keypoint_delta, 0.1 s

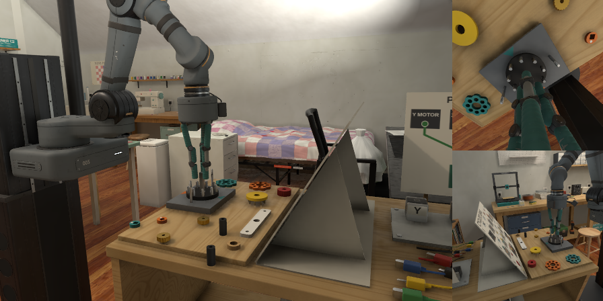R -70 239 868, 2 100 -1, -30 -1 -95, 19. Base. Camera 330, 0 20 98, 100 2 0

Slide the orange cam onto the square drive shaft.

R499480499501500504499500496 B500500500
